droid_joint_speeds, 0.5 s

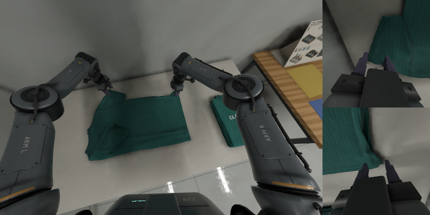R joints 85 7 -114 49 -67 14 35, 609 -116 44, -1 4 -100, 98 18 0, 50. L joints 85 26 -119 40 -65 22 12, 629 366 44, 0 -3 -100, -99 14 0, 48. Torso joints 428. Base. Camera 216 -2 735, 36 -1 -93, -3 -100 0

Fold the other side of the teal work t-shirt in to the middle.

[-0.09, -0.07, -0.04, -0.15, 0.06, 0.02, -0.05, 0.47, -0.12, -0.13, -0.07, -0.24, 0.08, 0.11, -0.04, 0.49, 0.000, 0.000, 0.000, 0.000]
